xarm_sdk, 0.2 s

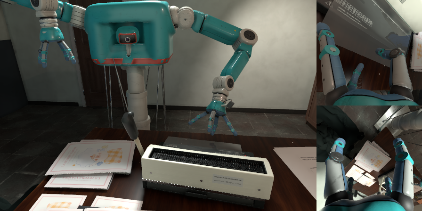R 390 -201 1127, 0 0 -100, 0 100 0, 126, tips 0 -73 123, 72 0 123, 0 72 123, -72 0 123. L 354 412 835, 58 -23 -78, 73 -28 62, 44, tips 0 29 123, 95 0 110, 0 -29 123, -96 0 108. Camera 1138 340 1252, -92 -17 -36, -17 98 -3
right.set_servo_cartesian([390.2, -200.9, 1127.4, -180.0, 0.0, 180.0])
right.set_gripper_position(850)
right.move_thumb(0.0, -72.6, 123.2)
right.move_index(72.4, 0.0, 123.3)
right.move_middle(0.0, 72.4, 123.3)
right.move_ring(-72.4, 0.0, 123.3)
left.set_servo_cartesian([354.1, 411.8, 834.6, 141.7, 0.6, 69.0])
left.set_gripper_position(295)
left.move_thumb(0.0, 28.6, 123.0)
left.move_index(94.8, 0.0, 109.9)
left.move_middle(0.0, -28.6, 123.1)
left.move_ring(-96.3, 0.0, 108.2)

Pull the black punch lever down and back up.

right.set_servo_cartesian([390.3, -201.0, 1127.4, -180.0, 0.0, 179.9])
left.set_servo_cartesian([359.1, 399.1, 871.3, 143.9, -1.6, 67.4])
left.move_thumb(0.0, 29.0, 122.6)
left.move_index(96.8, 0.0, 107.9)
left.move_middle(0.0, -28.6, 123.5)
left.move_ring(-96.4, 0.0, 108.0)
